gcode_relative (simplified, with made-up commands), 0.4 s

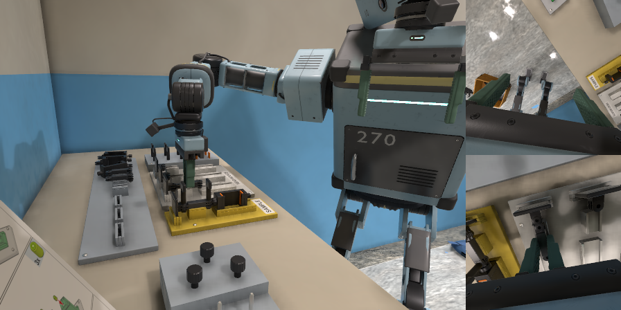R 416 -444 38, 0 -1 -100, -63 -77 0, 14. L 432 -4 250, 0 0 -100, 0 -100 0, 110. Base. Camera 969 -13 300, -84 -47 -27, -49 87 2

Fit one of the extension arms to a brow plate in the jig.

T1 G91 G1 X7.6 Y-6.2 Z0.2 A0.0 B0.0 C0.0 S0.0
